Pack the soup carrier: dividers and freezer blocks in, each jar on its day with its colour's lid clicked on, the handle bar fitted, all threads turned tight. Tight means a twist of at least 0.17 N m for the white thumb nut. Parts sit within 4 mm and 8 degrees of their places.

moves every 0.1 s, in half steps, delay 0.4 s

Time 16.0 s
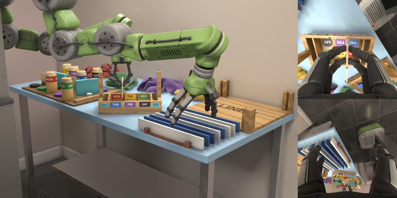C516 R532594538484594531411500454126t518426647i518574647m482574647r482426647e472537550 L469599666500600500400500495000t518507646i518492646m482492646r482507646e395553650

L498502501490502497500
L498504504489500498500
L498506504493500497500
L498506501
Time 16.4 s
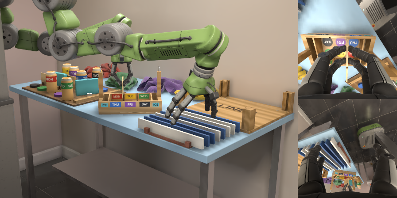C516 R532594538484594531411500454126t518426647i518574647m482574647r482426647e472537550 L469599666500600500400500496000t518507646i518492646m482492646r482507646e395553650

L497506500
L497506502500500500500
L496506505
L496506505
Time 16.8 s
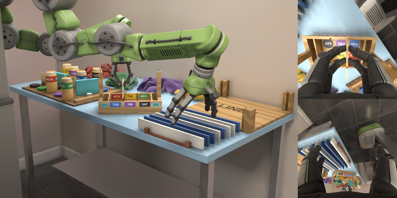C516 R532594538484594531411500454126t518426647i518574647m482574647r482426647e472537550 L469601667502600494400502496000t518507646i518492646m482492646r482507646e395554652

L497506502503500500500
L496506498504500499500
L497506495507500500500
L498506494507500500500
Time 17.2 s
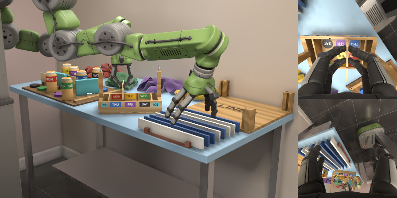C516 R532594538484594531411500454126t518426647i518574647m482574647r482426647e472537550 L469602667502600494400502496000t518507646i518492646m482492646r482507646e395555652

L497504492507500500500
L497502492507500500500
L498500497
hold
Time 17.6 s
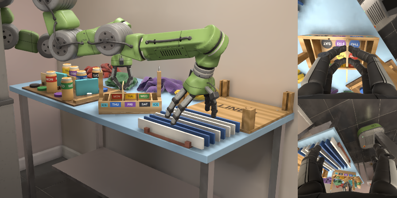C516 R532594538484594531411500454126t518426647i518574647m482574647r482426647e472537550 L469604667502600497400502496000t518507646i518492646m482492646r482507646e394556651

hold
L497512500
L497526500
L497538500
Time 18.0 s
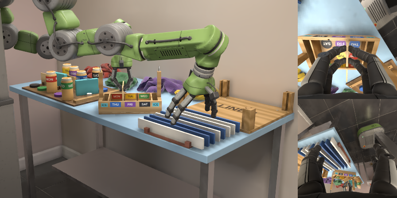C516 R532594538484594531411500454126t518426647i518574647m482574647r482426647e472537550 L469605666502600501400502496000t518507646i518492646m482492646r482507646e394557650

L497542500
L497534500
L497522500
L497510500
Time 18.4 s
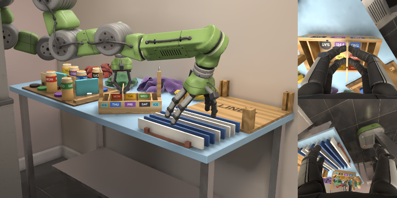C516 R532594538484594531411500454126t518426647i518574647m482574647r482426647e472537550 L469608666501600501400502496000t518507646i518492646m482492646r482507646e394558650

L497502500
hold
hold
Lt500492497i500513494m500513494r500488495
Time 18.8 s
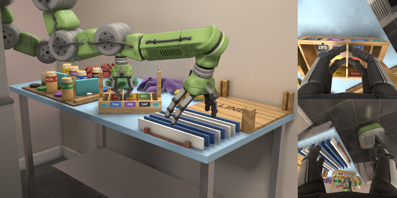C516 R532594538484594531411500454126t518426647i518574647m482574647r482426647e472537550 L469615666501600501400502496000t518507646i518492646m482492646r482507646e393561650

Lt500501500i500501500m500501500r500499500
Li500499500m500499500r500501500
Lt500501500i500498500m500498500r500501500
Lt500501499m500498499r500501499
Lt500502500i500498500m500498500r500502500
Lt500504500i500496500m500496500r500504500
Lt500503500m500497500
Li500496500m500498500r500502500
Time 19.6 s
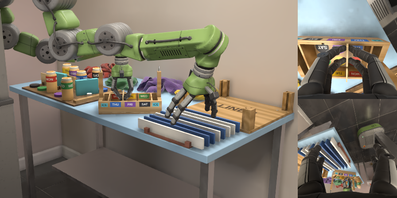C516 R532594538484594531411500454126t518426647i518574647m482574647r482426647e472537550 L469615666502600501400502496003t518509646i518490647m482490646r482509646e393561650

Li500499500
hold
Lt500501500m500499500r500501500
hold
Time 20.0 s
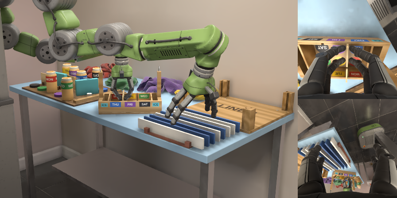C516 R532594538484594531411500454126t518426647i518574647m482574647r482426647e472537550 L469616666502600501400502496009t518512646i518487646m482487646r482512646e393561650

Li500499500r500502500
Lt500501500
L497490500
L497476500
L498462504500502500500t500501500
L498456511500506500500t500501500
L496458530500512500500t500502500i500499500m500498500r500502500
L492464555500522500500t500502500
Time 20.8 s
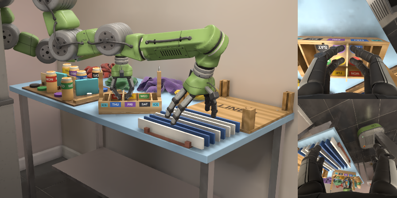C516 R532594538484594531411500454126t518426647i518574647m482574647r482426647e472537550 L469613666502600501400502496013t518514646i518485646m482486646r482515646e393561650

L484470570500532500500t500501500
L470474578500536500500t500500501i500499500
L456478580501538502500
L446480580501538502500
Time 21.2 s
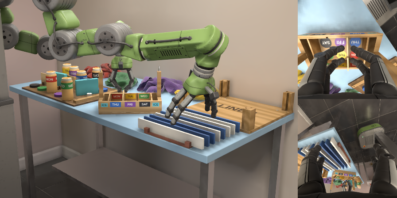C516 R532594538484594531411500454126t518426647i518574647m482574647r482426647e472537550 L469605672502600501400502506016t518516646i518485646m482485646r482516646e394556652

L437482574500538500500
L434482569500538500500
L430484567501540502500
L426488565501540502500
